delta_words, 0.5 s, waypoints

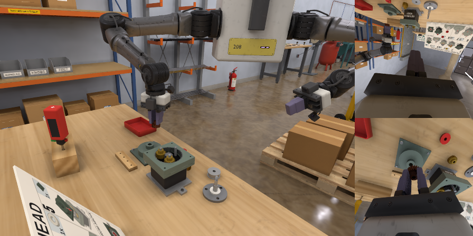R -72 326 715, 0 100 -1, 94 0 -35, 17. L 370 237 629, -88 43 -22, 24 0 -97, 0. Base. Camera 467, 1 41 91, 100 -2 0

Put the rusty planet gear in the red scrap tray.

R left 85 down 52 away 169 cw 27 close 16 L right 0 open 1 B500500500
